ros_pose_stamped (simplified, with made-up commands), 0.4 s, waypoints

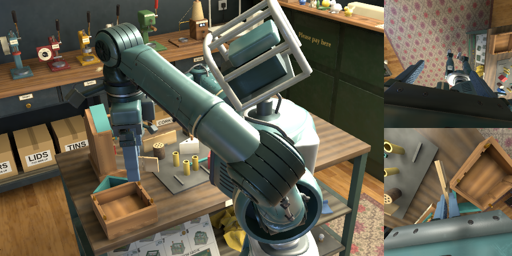R 389 -375 154, 0 1 -100, 29 96 1, 7. L 327 228 536, 0 0 -100, 0 -100 0, 110. Base. Camera 257 877 935, -5 -88 -48, -100 9 -5
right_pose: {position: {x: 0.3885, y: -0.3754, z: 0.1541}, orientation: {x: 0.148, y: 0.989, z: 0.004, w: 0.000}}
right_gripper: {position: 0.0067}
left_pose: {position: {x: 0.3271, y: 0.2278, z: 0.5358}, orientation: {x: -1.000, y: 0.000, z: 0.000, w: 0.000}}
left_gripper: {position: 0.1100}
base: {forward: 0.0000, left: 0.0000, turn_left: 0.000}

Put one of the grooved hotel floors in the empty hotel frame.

right_pose: {position: {x: 0.4259, y: -0.3136, z: 0.1522}, orientation: {x: -0.077, y: 0.997, z: 0.002, w: 0.000}}
right_gripper: {position: 0.0000}
left_pose: {position: {x: 0.3272, y: 0.2281, z: 0.5354}, orientation: {x: -1.000, y: 0.000, z: 0.000, w: 0.000}}
base: {forward: 0.0001, left: 0.0001, turn_left: 0.000}
